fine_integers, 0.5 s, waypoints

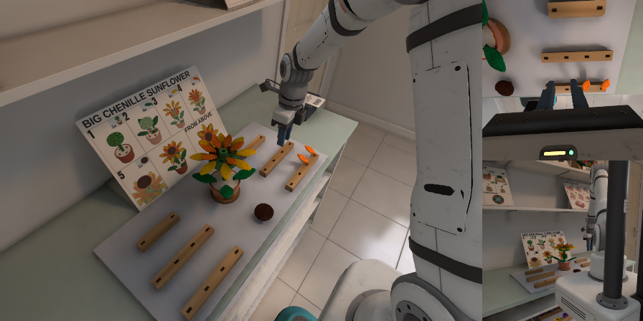R 478 -317 152, 0 1 -100, 8 -100 -1, 26. Base. Camera 218 222 644, 43 -55 -71, -78 -63 2
47824,-31708,15180,-31277,-1239,-50,2641,0,0,0

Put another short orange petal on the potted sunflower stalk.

43857,-38233,7982,-31392,-358,68,2641,-3,-1,1
